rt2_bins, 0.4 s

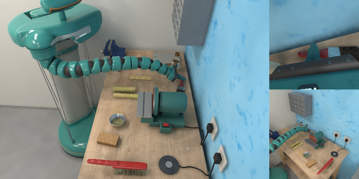R 690 519 931, 61 64 -47, 70 -72 -7, 0. Camera 1307 -485 1845, -56 49 -67, 66 75 0

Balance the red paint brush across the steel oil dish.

0 131 131 117 128 128 128 255
